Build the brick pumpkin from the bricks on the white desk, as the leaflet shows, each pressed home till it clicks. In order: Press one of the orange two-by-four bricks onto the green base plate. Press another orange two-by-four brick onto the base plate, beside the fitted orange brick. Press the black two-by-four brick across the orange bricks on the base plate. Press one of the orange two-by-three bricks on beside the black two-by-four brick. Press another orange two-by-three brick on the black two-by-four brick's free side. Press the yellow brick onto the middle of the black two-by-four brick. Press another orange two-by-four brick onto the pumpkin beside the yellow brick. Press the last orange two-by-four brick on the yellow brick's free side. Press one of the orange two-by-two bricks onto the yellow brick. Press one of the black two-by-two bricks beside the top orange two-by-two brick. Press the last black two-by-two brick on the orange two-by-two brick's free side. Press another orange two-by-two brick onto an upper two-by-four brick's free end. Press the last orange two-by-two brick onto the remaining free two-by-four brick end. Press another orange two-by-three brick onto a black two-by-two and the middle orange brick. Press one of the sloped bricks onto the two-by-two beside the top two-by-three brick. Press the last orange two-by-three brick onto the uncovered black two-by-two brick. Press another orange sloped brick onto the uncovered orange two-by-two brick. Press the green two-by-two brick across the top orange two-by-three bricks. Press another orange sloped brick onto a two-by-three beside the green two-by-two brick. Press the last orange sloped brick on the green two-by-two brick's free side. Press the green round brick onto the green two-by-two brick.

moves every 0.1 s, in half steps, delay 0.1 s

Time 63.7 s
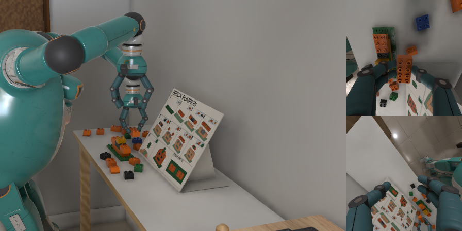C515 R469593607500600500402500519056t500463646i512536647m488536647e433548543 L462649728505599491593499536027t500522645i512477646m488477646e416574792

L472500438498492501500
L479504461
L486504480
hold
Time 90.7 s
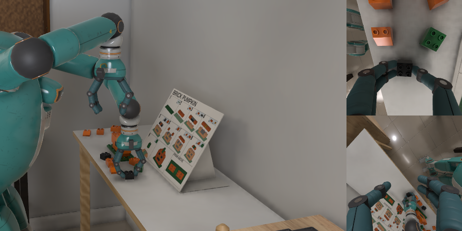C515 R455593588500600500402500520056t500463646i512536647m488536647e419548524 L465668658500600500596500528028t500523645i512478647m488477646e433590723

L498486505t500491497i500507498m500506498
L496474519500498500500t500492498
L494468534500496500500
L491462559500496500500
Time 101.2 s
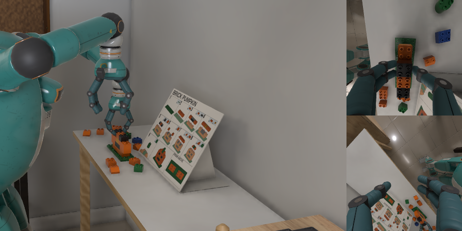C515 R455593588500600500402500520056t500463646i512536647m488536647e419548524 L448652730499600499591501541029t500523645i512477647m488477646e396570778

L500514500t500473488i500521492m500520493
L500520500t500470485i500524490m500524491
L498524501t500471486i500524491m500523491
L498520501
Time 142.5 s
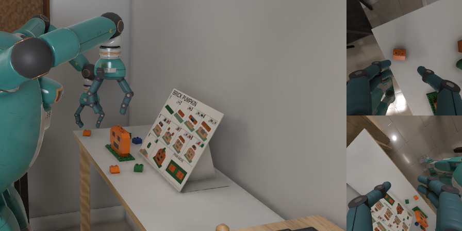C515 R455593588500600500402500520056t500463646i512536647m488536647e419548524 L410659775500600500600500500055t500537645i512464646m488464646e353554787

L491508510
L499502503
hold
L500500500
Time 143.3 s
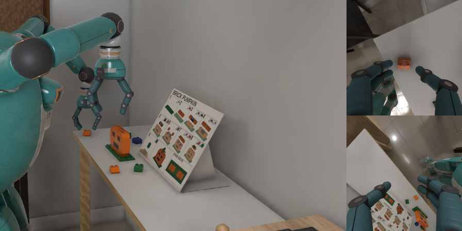C515 R455593588500600500402500520056t500463646i512536647m488536647e419548524 L407664778500600500600500497042t500530645i512471646m488471646e352554787

L503530501t500488500i500511500m500511500
L500516500t500493500i500507500m500507500
L498506501t500498499i500501500m500501500
Lt500495497i500503498m500504498
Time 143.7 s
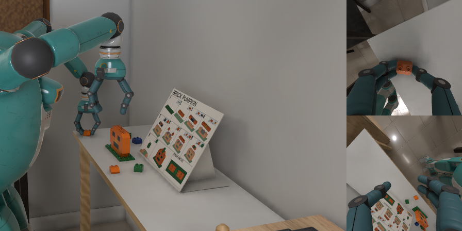C515 R455593588500600500402500520056t500463646i512536647m488536647e419548524 L408668778500600500600500497028t500522646i512478647m488477647e355558788

Lt500492497i500504498m500505498
L500498500
L501488497500502500500t500491497i500506498m500507498
L506480493500512500500
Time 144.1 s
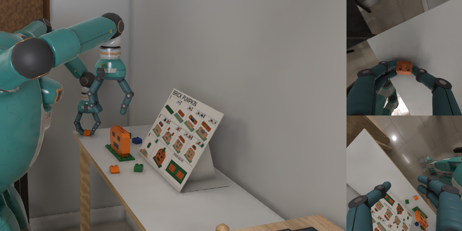C515 R455593588500600500402500520056t500463646i512536647m488536647e419548524 L408668778499600500600500496027t500522645i512478646m488477646e355558788

L510472488500524500500
L519470478500540500500
L526470473500554500500
L530474467500562500500e519496499
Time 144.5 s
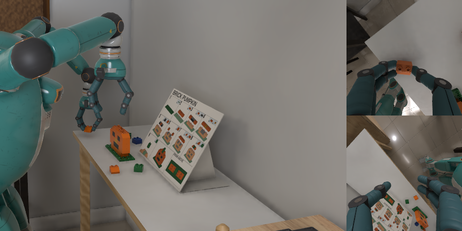C515 R455593588500600500402500520056t500463646i512536647m488536647e419548524 L411662775500600500596500474027t500522645i512478646m488477646e354556788

L531476464500568500500
L532478462500570500500
L532478462498570501500
L533478464498570501500
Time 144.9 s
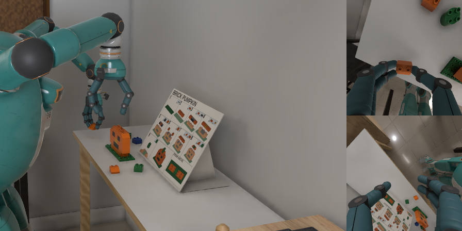C515 R455593588500600500402500520056t500463646i512536647m488536647e419548524 L418657767500600500571501430027t500522645i512478646m488477646e359557788

L533478464499570498500
L532480462499570498500
L532478462500570500500
L533478464500570500500
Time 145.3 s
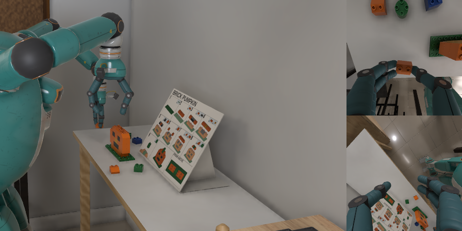C515 R455593588500600500402500520056t500463646i512536647m488536647e419548524 L425652759500600500526500403027t500522645i512478646m488477646e364558787

L533478464500570500500
L533478464500570500500e536502495
L533478464500570500500e539500491
L532478462498570501500
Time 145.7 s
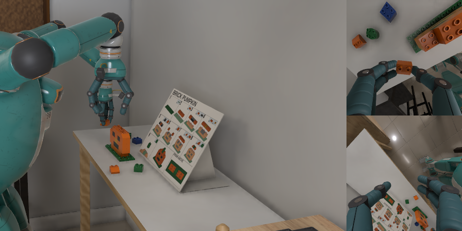C515 R455593588500600500402500520056t500463646i512536647m488536647e419548524 L432648751500600501473501404027t500522645i512478646m488477646e372560787

L533476464498570501500
L531484463500570500500
L531482464500568500500
L529484470500560500500
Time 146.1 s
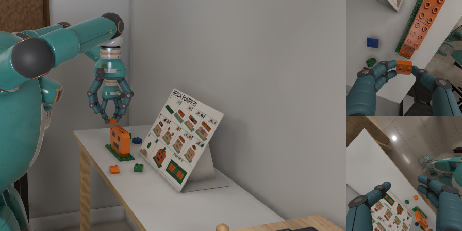C515 R455593588500600500402500520056t500463646i512536647m488536647e419548524 L439643742500600500428500430027t500522645i512478646m488477646e380561784

L522488474500548500500
L514494482500532500500
L509498490500520500500
L505500496
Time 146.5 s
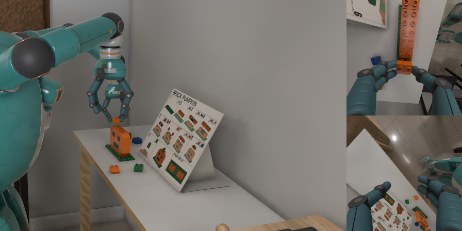C515 R455593588500600500402500520056t500463646i512536647m488536647e419548524 L443641737500600500410500456027t500522645i512478646m488477646e387562782

hold
L500500500500500500500
hold
L498502501t500493498i500506499
L496508500504494499500
L494514496507486497500t500494499i500505499e507498497
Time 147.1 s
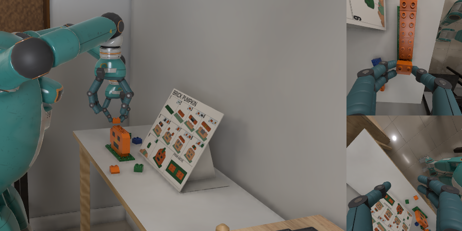C515 R455593588500600500402500520056t500463646i512536647m488536647e419548524 L444641737500600501409500458027t500522645i512478646m488477646e387563782

L496520495m500506499
L499524496t500495499i500504499m500505499
L499522498i500503499m500504499
L502514499t500497499m500503500
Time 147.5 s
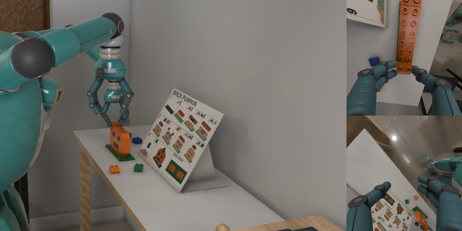C515 R455593588500600500402500520056t500463646i512536647m488536647e419548524 L443646736501600504412503453028t500522646i512478646m488477646e389564781

L502510499i500502499
L500508500t500498499m500502499
Li500501500m500502499
L500504500
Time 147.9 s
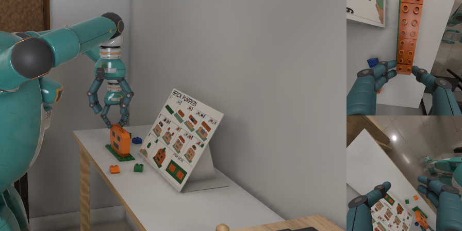C515 R455593588500600500402500520056t500463646i512536647m488536647e419548524 L443647736501600504412503453028t500523645i512478646m488477646e389565781

Lt500496499i500503500m500505499
Lt500493498i500506499m500506499
Lt500490497i500508498m500509498
L500508500t500481493i500515495m500516495
L500514500t500472487i500522492m500523492
L500520500i500521492
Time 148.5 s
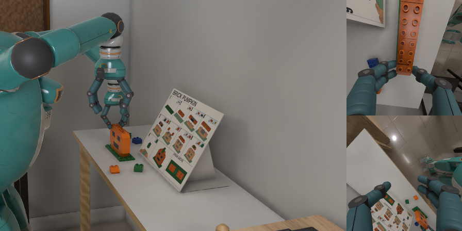C515 R455593588500600500402500520056t500463646i512536647m488536647e419548524 L443648736501600504412503453026t500522645i512479646m488478646e390565781

L500524500
L500522500m500521493
hold
hold
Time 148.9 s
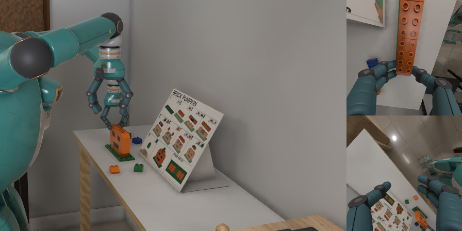C515 R455593588500600500402500520056t500463646i512536647m488536647e419548524 L443649736502600504412503453025t500521644i512479646m488478646e390566781

Lt500472487i500522492m500522492
L500518500t500478491i500517495m500517495
L500512500t500492498i500506499m500506499
L500504500t500501500i500499500m500499500
L500500500t500502500i500498500m500498500
L500498500t500503500i500497500m500497500
